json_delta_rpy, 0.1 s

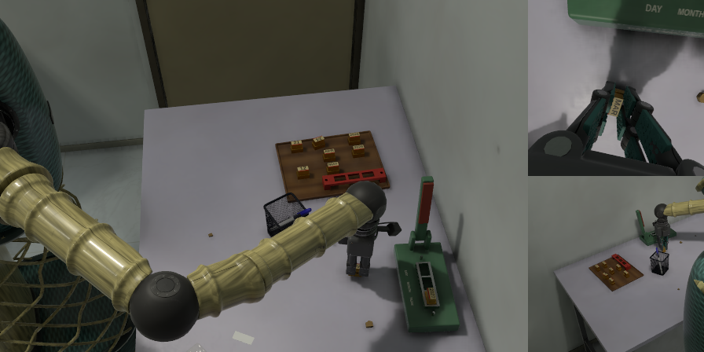R 774 -523 35, 0 0 -100, -50 -87 0, 14. Base. Camera 334 -1285 1340, 19 63 -75, 94 -34 -5

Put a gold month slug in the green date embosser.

{"arm": {"position": {"x": 0.0, "y": -0.1, "z": 6.9}, "grip": 0.00}}
